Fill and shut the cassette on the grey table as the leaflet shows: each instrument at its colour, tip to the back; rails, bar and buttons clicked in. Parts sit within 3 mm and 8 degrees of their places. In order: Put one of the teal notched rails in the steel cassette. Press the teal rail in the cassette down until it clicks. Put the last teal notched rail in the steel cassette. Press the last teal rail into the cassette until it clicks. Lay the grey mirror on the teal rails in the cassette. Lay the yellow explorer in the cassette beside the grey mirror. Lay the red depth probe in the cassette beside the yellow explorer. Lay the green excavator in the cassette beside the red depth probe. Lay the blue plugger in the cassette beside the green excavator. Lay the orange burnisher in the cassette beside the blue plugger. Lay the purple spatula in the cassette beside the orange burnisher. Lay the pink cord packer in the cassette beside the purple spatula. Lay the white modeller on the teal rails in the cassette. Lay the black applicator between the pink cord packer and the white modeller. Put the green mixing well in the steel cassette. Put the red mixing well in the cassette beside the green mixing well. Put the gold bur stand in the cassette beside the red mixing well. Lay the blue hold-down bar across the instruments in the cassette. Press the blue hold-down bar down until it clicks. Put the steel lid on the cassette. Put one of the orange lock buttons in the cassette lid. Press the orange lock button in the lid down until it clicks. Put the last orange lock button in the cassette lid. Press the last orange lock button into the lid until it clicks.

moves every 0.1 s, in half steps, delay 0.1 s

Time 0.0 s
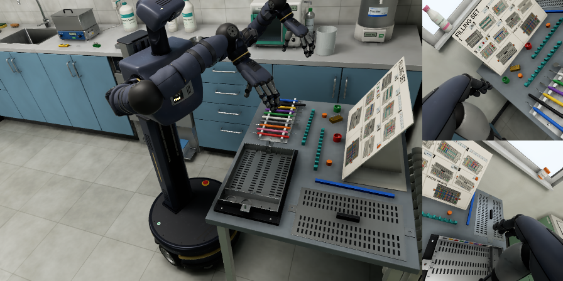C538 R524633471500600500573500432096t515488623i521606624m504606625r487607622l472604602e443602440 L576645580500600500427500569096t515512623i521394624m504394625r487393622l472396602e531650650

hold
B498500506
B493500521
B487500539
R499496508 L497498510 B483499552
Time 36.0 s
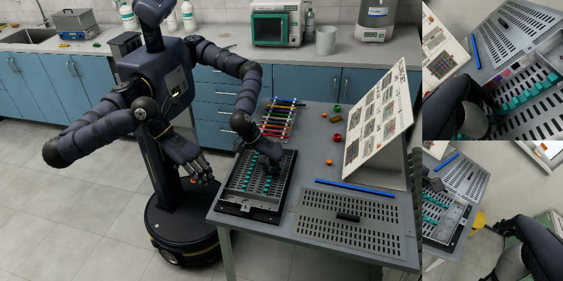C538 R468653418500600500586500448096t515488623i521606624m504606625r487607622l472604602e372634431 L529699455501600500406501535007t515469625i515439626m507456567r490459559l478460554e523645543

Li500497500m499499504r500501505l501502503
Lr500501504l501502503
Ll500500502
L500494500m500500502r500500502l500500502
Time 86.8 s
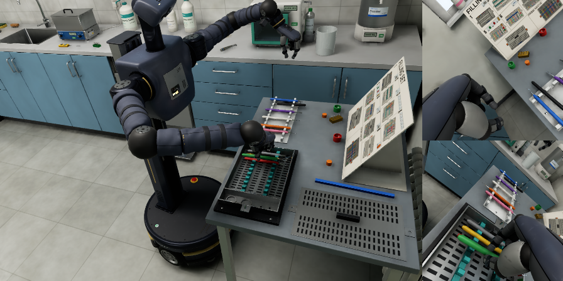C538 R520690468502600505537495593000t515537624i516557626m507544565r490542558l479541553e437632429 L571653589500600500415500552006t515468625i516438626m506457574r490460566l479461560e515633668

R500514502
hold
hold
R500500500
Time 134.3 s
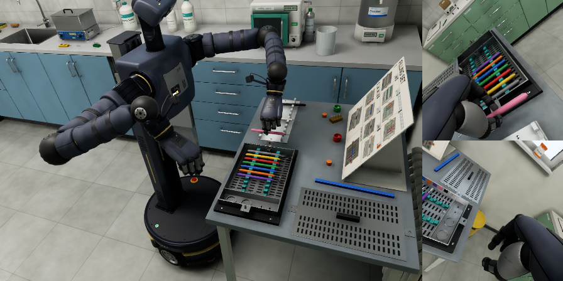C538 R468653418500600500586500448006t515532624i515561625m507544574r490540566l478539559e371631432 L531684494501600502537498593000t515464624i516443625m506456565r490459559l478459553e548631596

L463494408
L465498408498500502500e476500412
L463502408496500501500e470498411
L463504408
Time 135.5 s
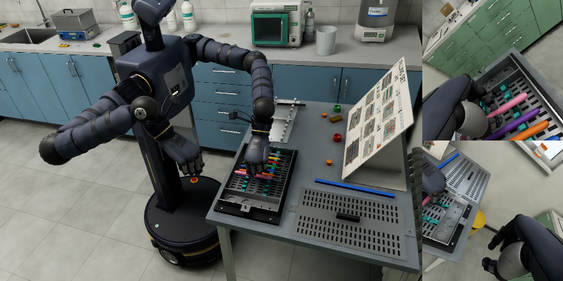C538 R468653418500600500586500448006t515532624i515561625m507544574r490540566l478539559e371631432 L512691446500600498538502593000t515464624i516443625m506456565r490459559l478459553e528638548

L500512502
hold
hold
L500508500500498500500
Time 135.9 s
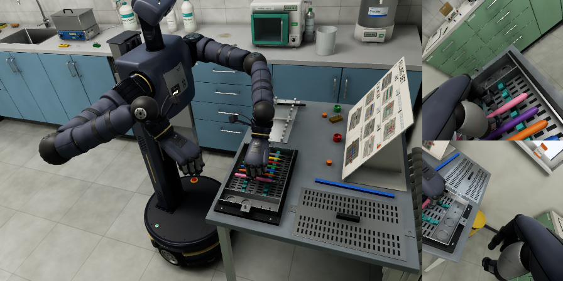C538 R468653418500600500586500448006t515532624i515561625m507544574r490540566l478539559e371631432 L512693447500600498538502593000t515464624i516443625m506456565r490459559l478459553e528639548

L500514500
L500514500
L500512500
L500508502
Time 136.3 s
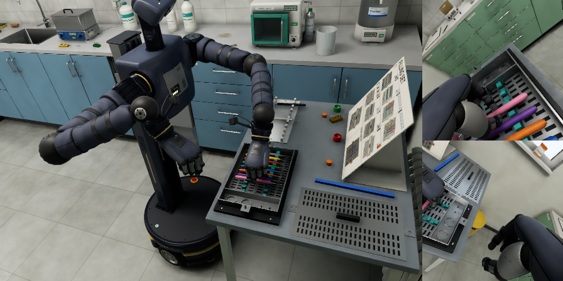C538 R468653418500600500586500448006t515532624i515561625m507544574r490540566l478539559e371631432 L512696446500600498537502593000t515464624i516443625m506456565r490459559l478459553e528641548

L500504502t500496499i501505498r500499499
L502502500t500499500i500502500r500500499
Lt500501500i500499500r500501500
Lt500503500i500498500r500500501
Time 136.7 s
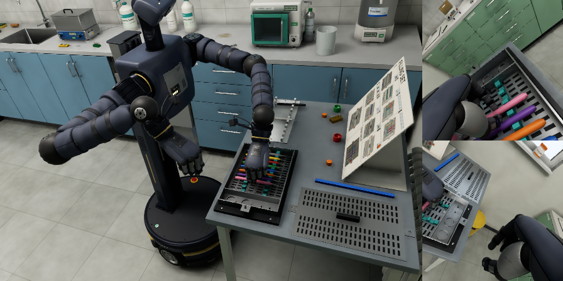C538 R468653418500600500586500448006t515532624i515561625m507544574r490540566l478539559e371631432 L512697446500600498537502593001t515464624i516442626m506456565r490459558l478459553e528641548

hold
Li500499500
hold
L500498502t500503501
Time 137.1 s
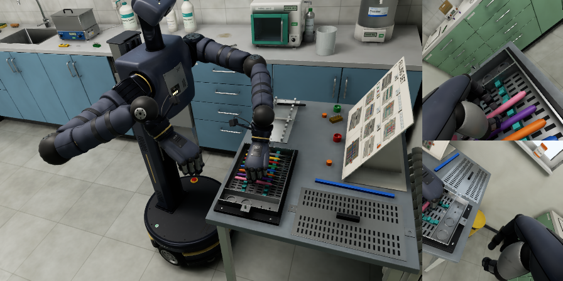C538 R468653418500600500586500448006t515532624i515561625m507544574r490540566l478539559e371631432 L512697446500600498537502593002t515465623i516440626m506456565r490458559l478459553e528641548

Lt500504501
L500496502t500504501
L500494500t500505501
hold
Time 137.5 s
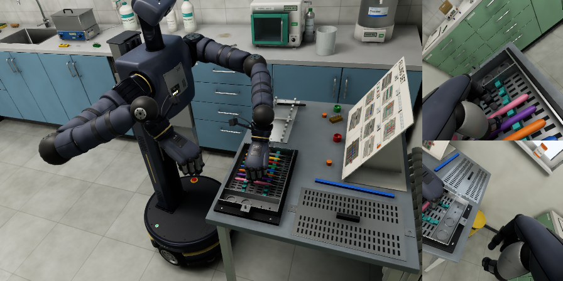C538 R468653418500600500586500448006t515532624i515561625m507544574r490540566l478539559e371631432 L512696447500600498537502593003t515466624i516440626m506456565r490458559l478459553e528641548

hold
hold
L502484502
L501470504
R505500509 L505458511500498500500t500499500i500499500m500500502r500501501l500500502
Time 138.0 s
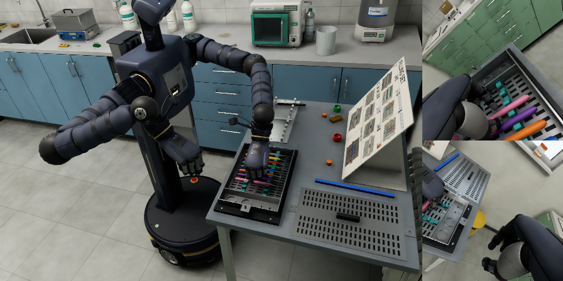C538 R468653418500600500586500448006t515532624i515561625m507544574r490540566l478539559e371631432 L512693446500600498537502593006t515469624i516440626m506456565r490458559l478459553e528639548

R512502518 L509450523500496500500m500501505r500500502l500500503
R521504533500496500500 L519448549500490500500m500500504r500499503l500502505e539454554
R531508551500490502500 L530454573500484500500i500499500m500499504r500500504l501502503e549446578
R543510569502480502500 L538458586500476502500m500499503r500500502l501501503
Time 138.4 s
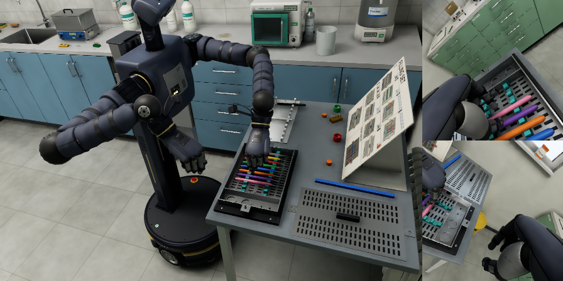C538 R471654423500600500587500450006t515532624i515561625m507544574r490540566l478539559e374628431 L515683454500600498531502595005t515468624i516439626m507456569r490458562l478460557e536630559

R551512578502470502500e540460490 L539464593502472502500r500500502
R555514581501466504500e548460487 L539470595502472500500m500500502r500500502l500500502
R555514583501464504500e554460488 L537470594502472500500m500500502
R552516584501464504500 L539474595502470500500r500501501
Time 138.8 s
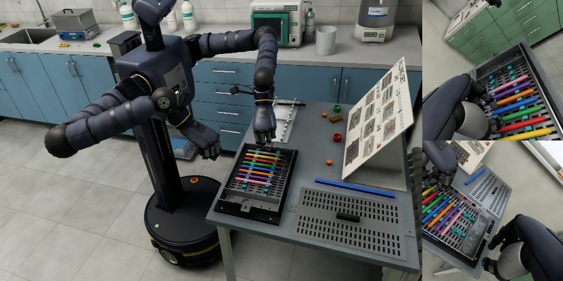C538 R481656438497600500595503468006t515532624i515561625m507544574r490540566l478539559e382622428 L523676472500600498514502599006t515468624i516439626m507456572r490458564l479460559e543622575

R553514582502464502500 L541476595502470500500r500501501
R555516583502462502500 L541476595502472500500m500501501
R555514583502464502500 L541476595502472500500e500476595
R555516583501464504500 L539478595502470500500e494478596
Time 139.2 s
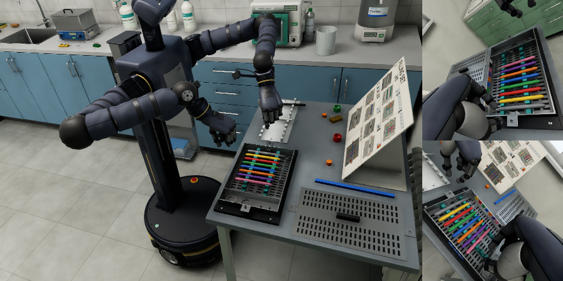C538 R493660456494600499600506496006t515532624i515561625m507544574r490540566l478539559e397614427 L532670493501600498491502600006t515468624i516439626m507456574r490459566l479461560e546616597

R553516582499464504500 L539480597502470500500e488486593
R553516582500464502500 L541482597502472500500
R553516582500464502500e592482519 L541482597502472500500
R553518582499464504500e594486524 L541480595502472500500
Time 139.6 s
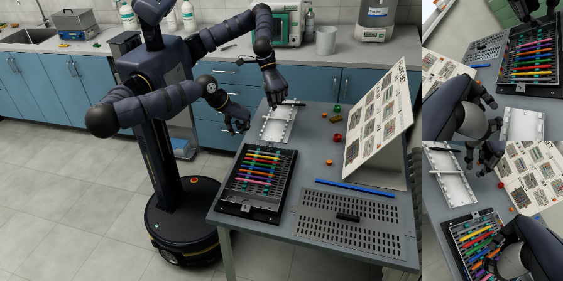C538 R506664477491599497596510527006t515532624i515561625m507544574r490540566l478539559e422607429 L542665517501600498466502594005t515468624i516439626m507457574r490460566l479461560e542614624

R553518582499464504500e595496528 L539480595502470500500
R553520582500464502500e594504532 L539482597502470502500
R553520580498464502500e594508538 L541484597502472502500
R553520580498464502500e593516544 L541484597502472500500
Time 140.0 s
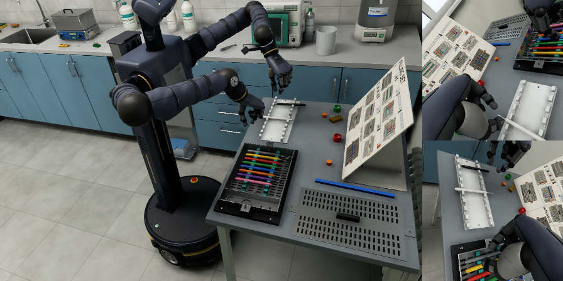C538 R516668493489599493586513549006t515532624i515561625m507544574r490540566l478539559e438607435 L549662536500600499448501586005t515468624i516439626m507457574r490460566l479461560e537615638

R553520582498464502500e590520549 L541484597502472500500
R551522582498464502500e587526555 L539482595502470500500
R551524582498464502500e582528560 L539482595502470500500
R551528580498464502500e579532568 L539484595502472500500
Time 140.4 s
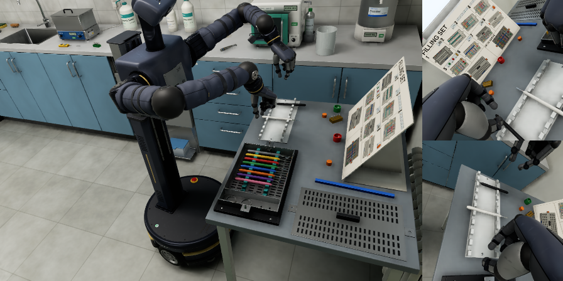C538 R530673513489599487566517573006t515532624i515561625m507544574r490540566l478539559e464613449 L559658560500600499428501570005t515468624i516439626m507457574r490460566l479461560e525623658

R549528578498464502500e574534573 L539484593502472500500
R548532576498466502500e566536576 L536486586502476500500
R545534569498470500500 L532488573502484500500
R534536556498480500500 L524490558500490500500
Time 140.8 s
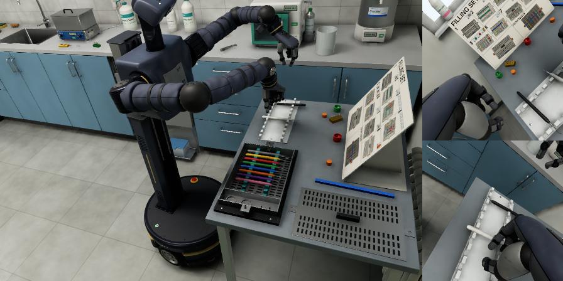C538 R539679528491598483547519586006t515532624i515561625m507544574r490540566l478539559e476618462 L567655578500600500417500556005t515468624i516439626m507457574r490460566l479461560e519628665

R526534542498488500500e528546544 L516492543500494500500
R517528525e518546527 L510494526
R506522511e507534509 L506496513
R502512502 L503498507
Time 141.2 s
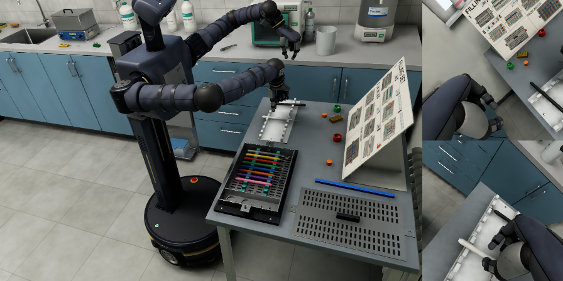C538 R546686538492598481537521591006t515532624i515561625m507544574r490540566l478539559e483628473 L571653588500600499415500552005t515468624i516439626m507457574r490460566l479461560e515631668

hold
hold
hold
R500510498
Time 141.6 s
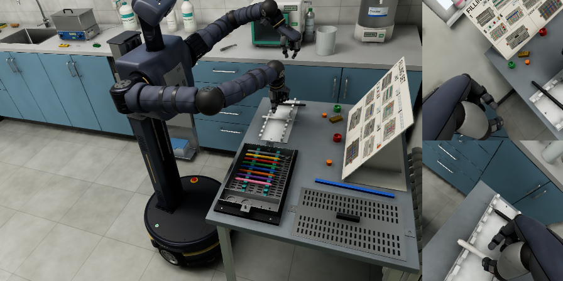C538 R546688538493598481537520591006t515532624i515561625m507544574r490540566l478539559e483630473 L571653589500600500414500552005t515468624i516439626m507457574r490460566l479461560e514632669

R500520498e500524498
R500522498502498500500e499530496
R500522498e500524498
R500524500e502518502
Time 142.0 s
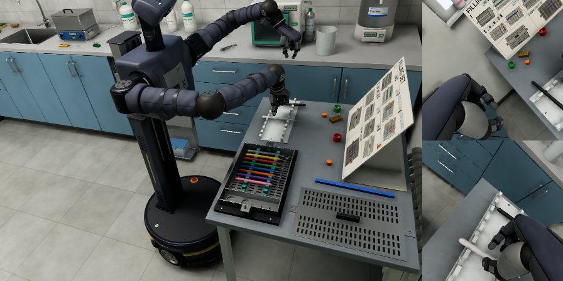C538 R546692538493598482536520591006t515532624i515561625m507544574r490540566l478539559e483635473 L571653589500600500415500552005t515468624i516439626m507457574r490460566l479461560e515632669

R500526500e500518502 Le500502500
R500522500
R500518500
R498510500
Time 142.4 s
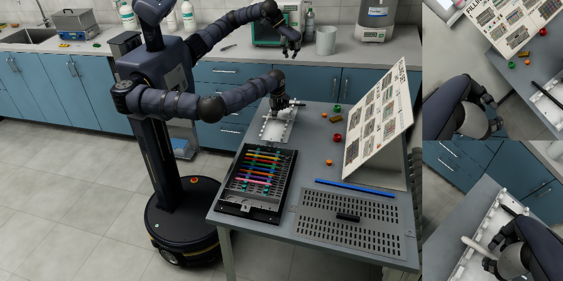C538 R546697538493598482536520591006t515532624i515561625m507544574r490540566l478539559e483638473 L572653589500600500415500552005t515468624i516439626m507457574r490460566l479461560e515632669

hold
R500500500
Rt500504500i500497500
Rt500505500i500496500
Rt500505500
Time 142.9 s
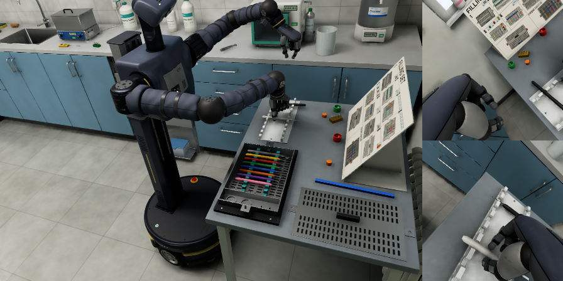C538 R546698538493598482536520591004t515533624i516560625m507544574r490540566l478539559e483639473 L571653589500600500415500552005t515468624i516439626m507457574r490460566l479461560e515632669

Rt500505500i500496500
Rt500502499i500498499
Rt501506498i501494498m500500498r500500498l501500498
Rm500500497r500500497
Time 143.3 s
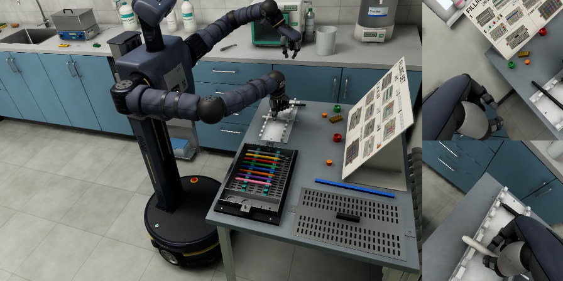C538 R546698538493598482536520591000t515536624i516558625m507544574r490540565l479539559e483639473 L571653589500600500415500552005t515468624i516439626m507457574r490460566l479461560e515632669

Rt501507498i501494498l501500497
Rm500500497r500500497
Rm500500497r500500497l500500498
Rm500500497l500500498
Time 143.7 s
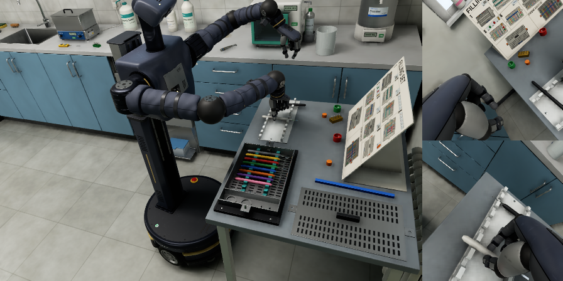C538 R546698538493598482536520591000t515536624i516558625m507544570r490540562l479539556e483639473 L571653589500600500414500552005t515468624i516439626m507457574r490460566l479461560e515632669

R500498500
R500486500m500500497r500501498l500501498
R498470498
R495462489
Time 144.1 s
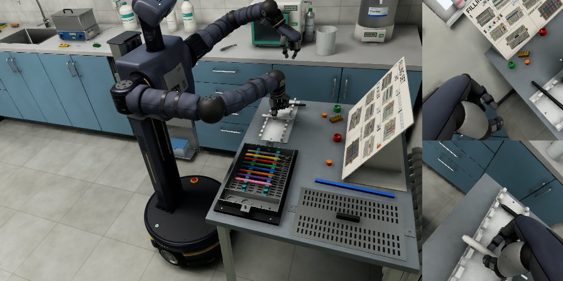C538 R546695538493598482536520591000t515536624i516558625m507544567r490541559l478540554e483637473 L572653589500600500415500552005t515468624i516439626m507457574r490460566l479461560e515632669

R491458478
R481462453498500500500m500500499r500501499l500501499
R472470429e468476441
R466478412498500502500
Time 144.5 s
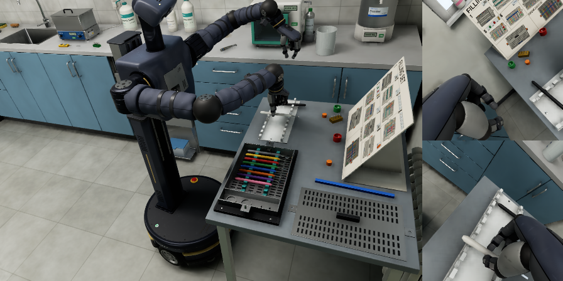C538 R542687528493598481536520591000t515536624i516558625m507544566r490542558l478541553e479633464 L572653589500600500415500552005t515468624i516439626m507457574r490460566l479461560e515632669

R461484405496500501500
R461486403496500501500
R462490401e445494435
R462494401497500504500e442490441
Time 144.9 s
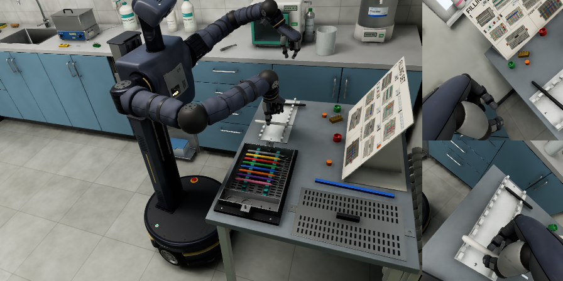C538 R534684507493597479536523590000t515536624i516558625m507544566r490542558l478541553e467631449 L572653589500600500415500552005t515468624i516439626m507457574r490460566l479461560e515632669

R460496401495500503500
R462496401496500501500
R462498401496500501500
R460500401
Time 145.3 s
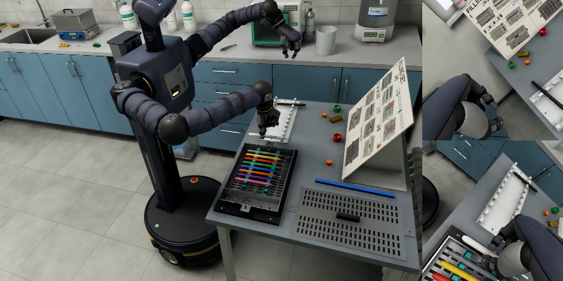C538 R525683485492597476536525590000t515536624i516558625m507544566r490542558l478541553e453631437 L572653589500600500415500552005t515468624i516439626m507457574r490460566l479461560e515632668

R462502401496498501500e442496465
R461504403496498501500
R461504403496500501500
R461508403496500501500
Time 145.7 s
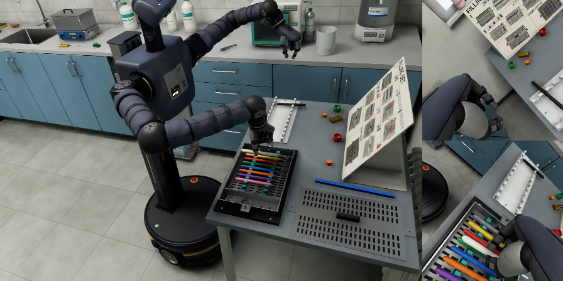C538 R517684463492596473535528589000t515536624i516558625m507544566r490542558l478541553e440632430 L571653589500600500415500552005t515468624i516439626m507457574r490460566l479461560e515632669

R463510404496500501500
R466512412e458498486
R470514427498500502500e465498489 Le500496500
R479516446
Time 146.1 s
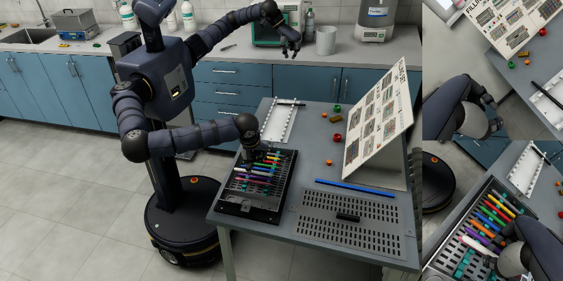C538 R509686444491595472535530589000t515536624i516558625m507544566r490542558l478541553e430633426 L571653589500600500414500552005t515468624i516439626m507457574r490460566l479461560e515632668

R485522463
R493526481
R499522494
R500514500
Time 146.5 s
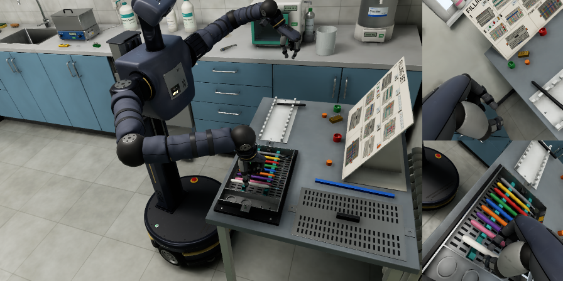C538 R507691439491595471535530589000t515536624i516558625m507544566r490542558l478541553e428635426 L571653589500600500414500552005t515468624i516439626m507457574r490460566l479461560e514631669

R500504502498500500500
hold
hold
R500506500
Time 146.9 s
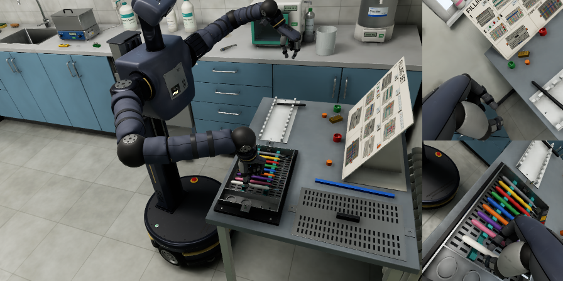C538 R507692439491595470535531588000t515536624i516558625m507544566r490542558l478541553e428635426 L571653589500600500414500552005t515468624i516439626m507457574r490460566l479461560e514631669

R498512500500502500500
R498516498
R498516498
R498516500500500498500
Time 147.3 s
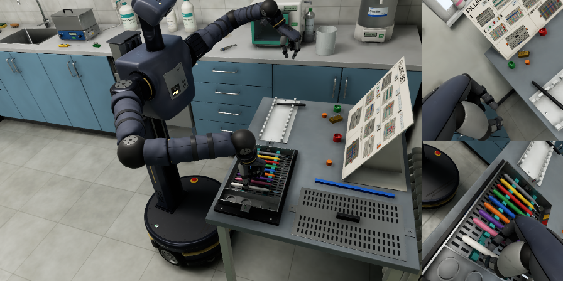C538 R507695438490595470536531588000t515536624i516558625m507544566r490542558l478541553e428636426 L571653589500600500415500552005t515468624i516439626m507457574r490460566l479461560e514631669

R498516500
R500512498
R500508500t501506498i501496499
Rt500502500i500499500
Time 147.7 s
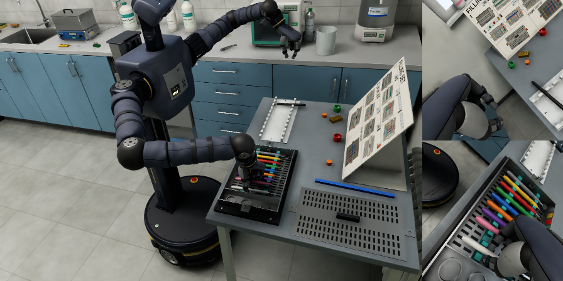C538 R507698438491595471536531588000t515536624i516557625m507544566r490542558l478541553e427638426 L571653589500600500415500552005t515468624i516439626m507457574r490460566l479461560e514631669

Rt500499500i500501500 L500500500
Rt500498500i499502500
R500500500i499503500
Ri500502500
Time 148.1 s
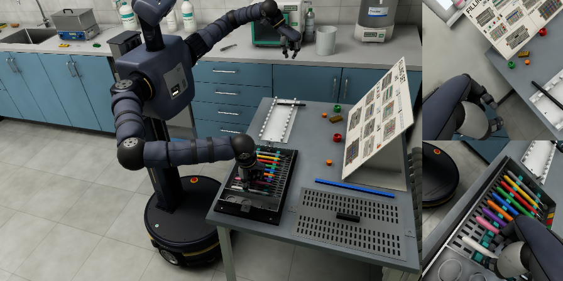C538 R507698438491595471536531588003t515534625i516559625m507544566r490542558l478541553e427638426 L571653589500600500415500552005t515468624i516439626m507457574r490460566l479461560e515631669

hold
R500500500498500502500
R500498500
R500498500498500502500i500499500
R500496502498500502500t500499500i499500500m500500501r500500501l500500501
